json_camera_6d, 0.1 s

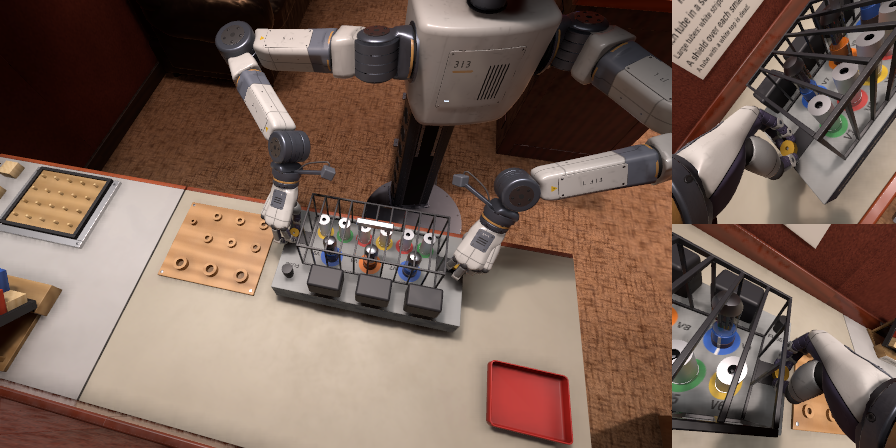R -106 22 872, 14 52 84, -43 80 -42, 16, tips 15 30 124, 25 59 125, 5 62 125, -10 43 56, -22 42 51. L 284 94 814, 4 48 88, 58 -73 36, 15, tips 19 -29 124, 28 -58 126, 6 -59 125, -10 -43 56, -22 -42 51. Base. Camera 854, -4 -47 -88
{"right": {"position": [-0.106, 0.022, 0.872], "rotation": [0.891, 0.305, -0.335, -0.431, 0.800, -0.418], "gripper": 0.016, "thumb": [0.015, 0.030, 0.124], "index": [0.025, 0.059, 0.125], "middle": [0.005, 0.062, 0.125], "ring": [-0.010, 0.043, 0.056], "little": [-0.022, 0.042, 0.051]}, "left": {"position": [0.284, 0.094, 0.814], "rotation": [-0.812, -0.496, 0.308, 0.582, -0.726, 0.365], "gripper": 0.015, "thumb": [0.019, -0.029, 0.124], "index": [0.028, -0.058, 0.126], "middle": [0.006, -0.059, 0.125], "ring": [-0.010, -0.043, 0.056], "little": [-0.022, -0.042, 0.051]}, "base": [0.000, 0.000, 0.000]}

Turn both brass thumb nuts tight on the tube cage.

{"right": {"position": [-0.106, 0.022, 0.872], "rotation": [0.891, 0.307, -0.335, -0.432, 0.800, -0.416], "gripper": 0.001, "thumb": [0.019, 0.045, 0.120], "index": [0.023, 0.052, 0.123], "middle": [0.006, 0.054, 0.122], "ring": [-0.010, 0.042, 0.056], "little": [-0.021, 0.042, 0.051]}, "left": {"position": [0.284, 0.093, 0.814], "rotation": [-0.807, -0.501, 0.311, 0.588, -0.723, 0.362], "gripper": 0.000, "thumb": [0.014, -0.044, 0.119], "index": [0.024, -0.050, 0.123], "middle": [0.006, -0.053, 0.122], "ring": [-0.010, -0.043, 0.056], "little": [-0.022, -0.042, 0.050]}, "base": [0.000, 0.000, 0.000]}
